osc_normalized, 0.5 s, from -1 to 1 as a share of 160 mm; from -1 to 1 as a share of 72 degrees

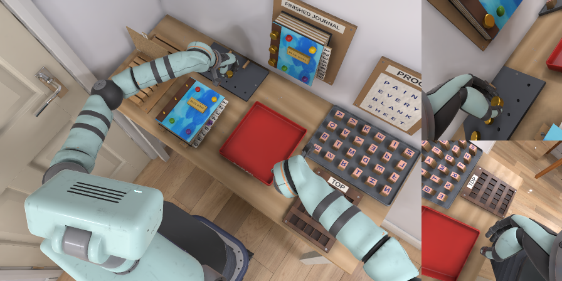R 392 -157 168, 28 65 -71, -28 -65 -70, 19, tips 12 24 104, 20 55 105, 5 56 105. L 656 166 63, -1 0 -100, -96 27 1, 16, tips 13 -25 104, 20 -54 105, 6 -54 105. Base. Camera 163 -223 1029, 24 29 -92, 54 -83 -12

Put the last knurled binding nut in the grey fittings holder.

[0.000, 0.000, 0.000, 0.000, 0.000, 0.000, 0.51, 0.000, 0.000, 0.000, 0.000, 0.000, 0.000, 0.000, 0.000, 0.000, 0.123, -0.005, -0.227, -0.003, 0.004, -0.163, 0.96, 0.000, 0.000, 0.000, 0.000, 0.000, 0.000, 0.000, 0.000, 0.000, 0.000, 0.000, 0.000]
